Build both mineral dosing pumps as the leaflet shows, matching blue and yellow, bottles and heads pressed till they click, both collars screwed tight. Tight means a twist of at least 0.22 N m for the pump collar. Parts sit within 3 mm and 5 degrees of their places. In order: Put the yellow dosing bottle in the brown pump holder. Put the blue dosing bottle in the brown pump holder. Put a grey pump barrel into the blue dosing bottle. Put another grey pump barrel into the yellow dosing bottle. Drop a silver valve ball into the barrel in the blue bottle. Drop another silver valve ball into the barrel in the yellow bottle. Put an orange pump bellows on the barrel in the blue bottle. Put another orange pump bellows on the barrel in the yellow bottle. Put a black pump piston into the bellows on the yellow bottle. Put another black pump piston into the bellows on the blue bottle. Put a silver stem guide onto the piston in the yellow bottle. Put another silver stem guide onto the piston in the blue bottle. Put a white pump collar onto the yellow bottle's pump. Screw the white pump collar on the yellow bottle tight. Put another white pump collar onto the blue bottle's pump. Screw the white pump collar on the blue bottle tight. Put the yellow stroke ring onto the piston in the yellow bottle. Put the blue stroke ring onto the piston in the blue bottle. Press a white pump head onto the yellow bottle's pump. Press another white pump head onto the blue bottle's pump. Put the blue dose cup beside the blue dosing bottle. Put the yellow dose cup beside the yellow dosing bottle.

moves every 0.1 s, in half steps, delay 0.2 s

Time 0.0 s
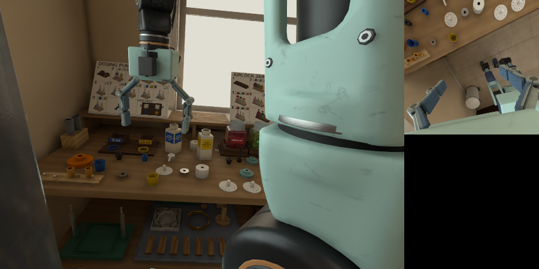C521 R476542365499600500599501483138e515447291

hold
R500494500
R500482500e500482500
R500466500e500464500
R500454500e500456500
R500450500e502458498
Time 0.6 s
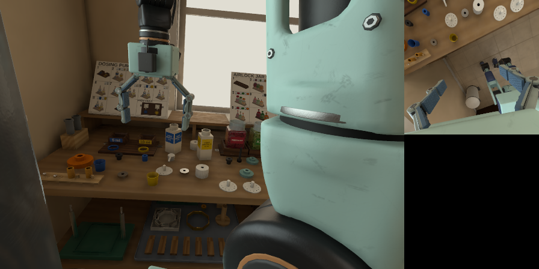C521 R476539365499600500599501483138e516446290

R500454500e500458498
R500458500e500458500
R500466500e498458502
R500480500e498468504
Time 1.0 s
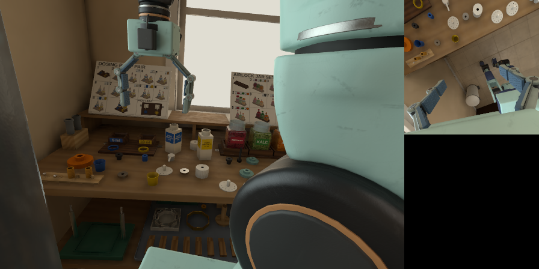C521 R476528365499600500599501484138e516436290

hold
hold
hold
hold
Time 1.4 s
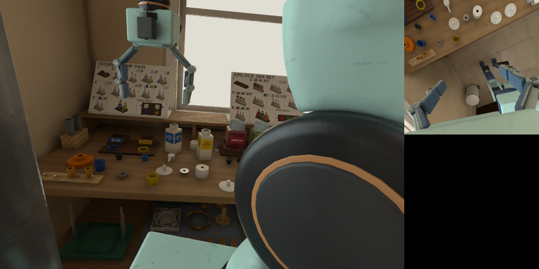C521 R476525365499600500599501483138e515430291

hold
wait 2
Re508500504
hold
hold
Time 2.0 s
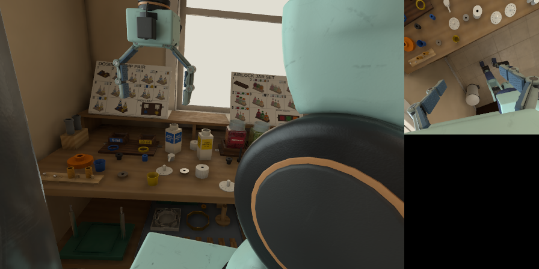C521 R476525365499600500599501484138e516430291

Re508500506
hold
hold
hold
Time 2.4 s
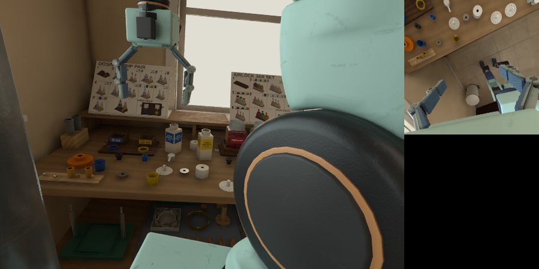C521 R476525365499600500599501483138e517430292

hold
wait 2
B501502501
B502505502
B504509502
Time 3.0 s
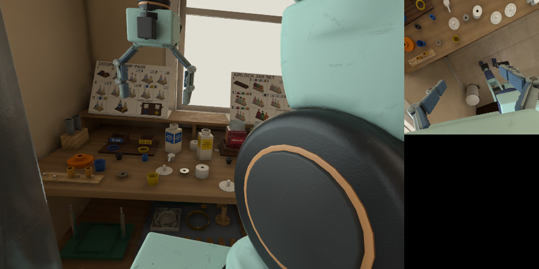C521 R476525365499600500599501483138e518430292

B506513503
B508516505
B509520506
B510523507
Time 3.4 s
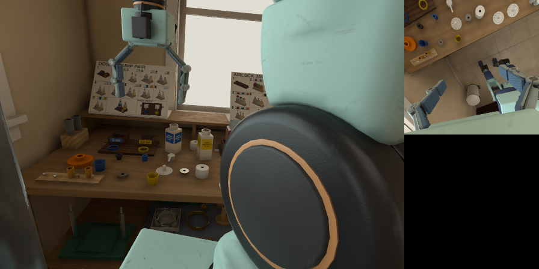C521 R472524367499600500599501484138e514430294

B512526508
B513529509
B514531510
B515533510
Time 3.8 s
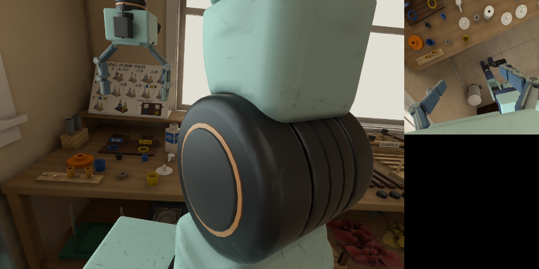C521 R461524372499600500599501486138e505430300

B516535510
B516536511
B517537512
B517538512
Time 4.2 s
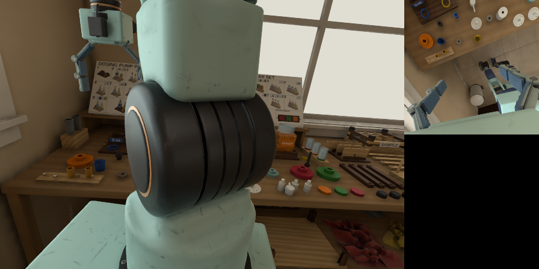C521 R444525379499600500599501489138e490430308

B517539511
B517538511
R500500500 B517537511
B517536511
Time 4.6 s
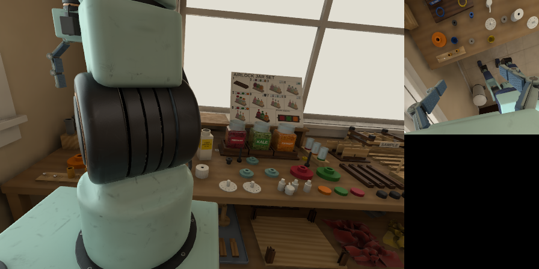C521 R425525386499600500600501493138e474430317

B516535511
B515533510
B513531509
B512528509
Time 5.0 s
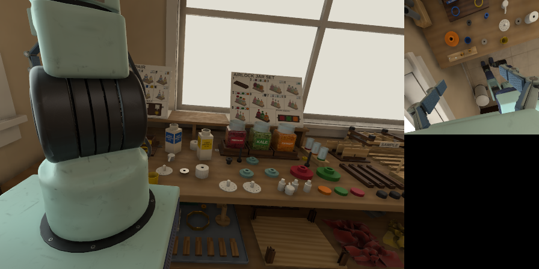C521 R406525392499600500600501496138e457430325

B512525508
B511522507
B509520506
B507516505
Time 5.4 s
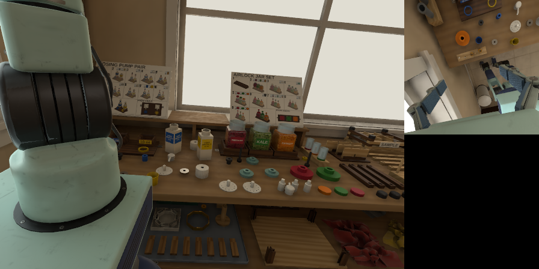C521 R392525397499600500600501499138e444430331

B505512503
B504508502
B502504501
hold
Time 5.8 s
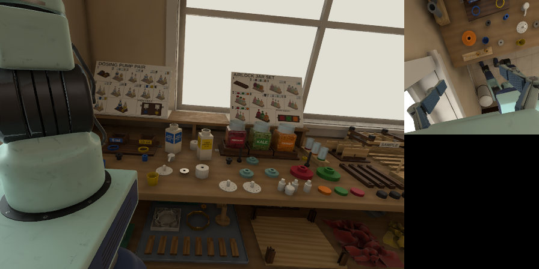C521 R383525399499600500600501501138e437430334

hold
R521504509500498500460
R544510519500498500460
R573516533500496500460
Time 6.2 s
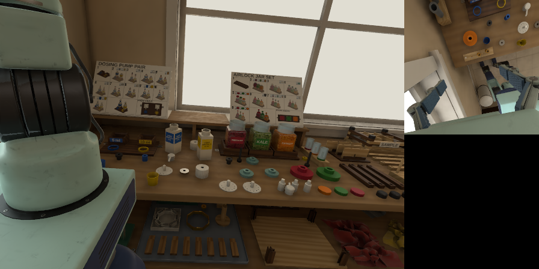C521 R382525400499600500600501501138e436430335

R596520543500496500460
R607524547500496500460
R613526549500494500500
R613526549500494498500
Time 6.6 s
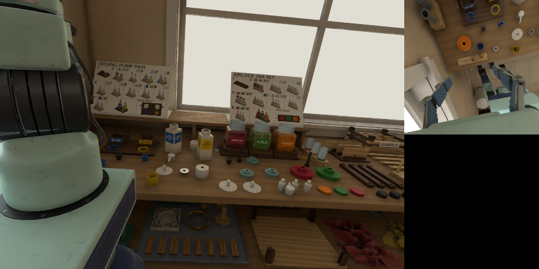C521 R397528406499600500600501504107e438430335

R611526551500494498500
R613526549500494498500
R613524549500494498500
R611524549502494498500
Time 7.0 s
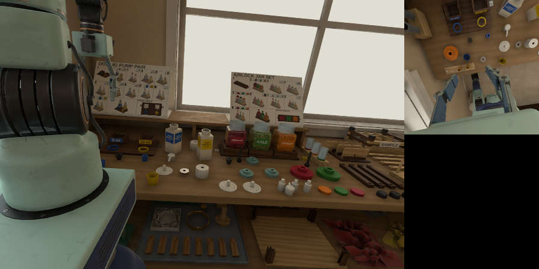C521 R422534418499600499600501508080e440431340

R611526549502494498500
R613526549500494498500
R613526551500494498500
R611526549502494498500
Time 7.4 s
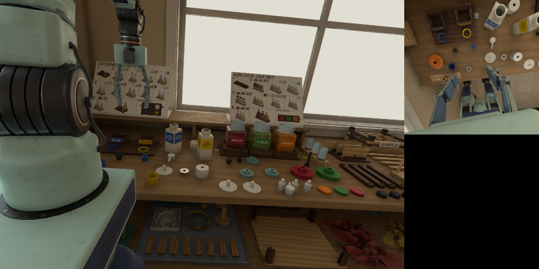C521 R446539429499600500599501513080e443433350

R613526549502494498500
R613526549
R611526551500496500500
R611526551502494500500
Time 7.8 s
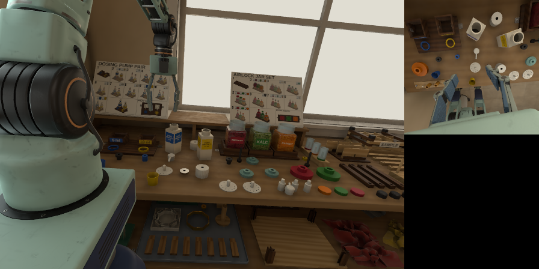C521 R472545441499600500598501518080e449440365

R613526549502494498500
R609528549502494498500
R599530546502494498500
R571532532502496498500e534552538
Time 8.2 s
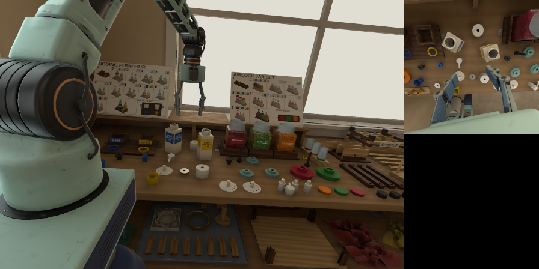C521 R497551452499600499598501522080e461451379

R538530519502498498500e515532524
R511518509e505512509
hold
hold
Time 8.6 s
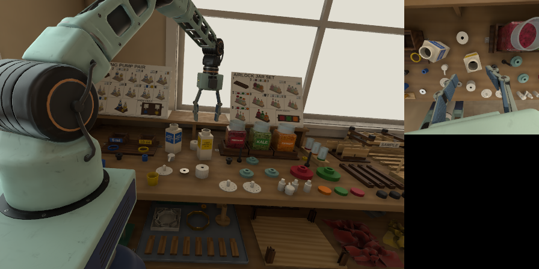C521 R513558460499600499597501525080e470463388

hold
R500500500
hold
R500508502
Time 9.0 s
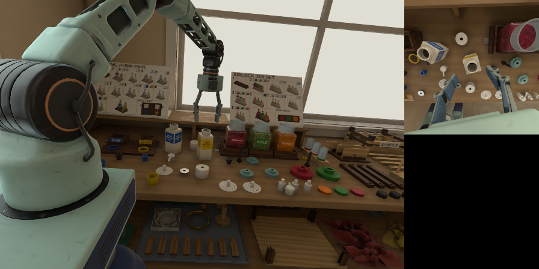C521 R513558460500600500597500525080e470463388

R500520504500498500500
R501540506
R503564506
R501576506
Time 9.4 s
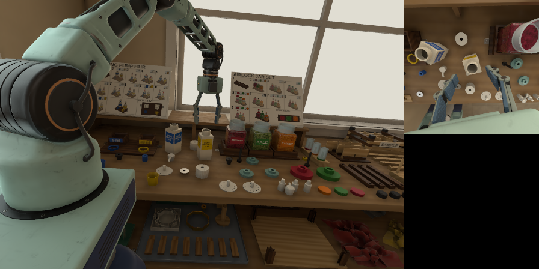C521 R513561461500600500597500526080e470464389

R500572504
R500558500
R500540500
R498524500
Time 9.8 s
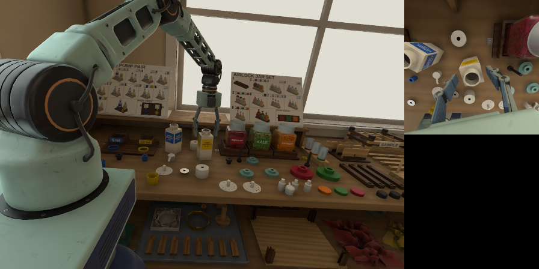C521 R513577462500600500597500526080e472471393

hold
hold
R500500500
hold
R500500500500500500460
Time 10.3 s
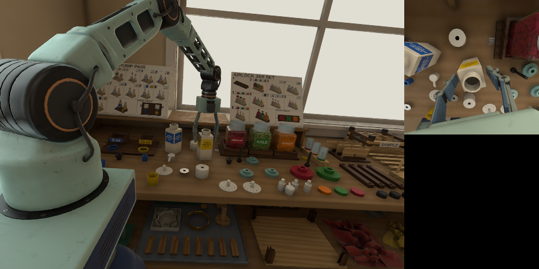C521 R513581462500600500597500526080e472473394

R500500500500500500460
R500500500500500500460
R500500500500500500460
R500500500500500500460
R500500500500500500490
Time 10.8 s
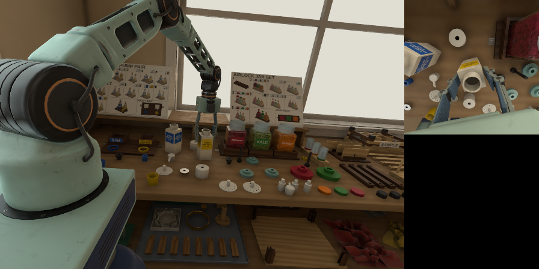C521 R513581462500600500597500526059e473473394

R500500500500500500490
R500500500500500500490
R500488500
R500468500
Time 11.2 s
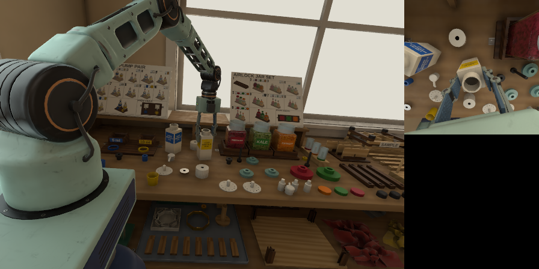C521 R513581462500600500597500526055e473473394

R498438502500502500500
R492408503500506500500
R477392505500508500500
R458390511498508500500
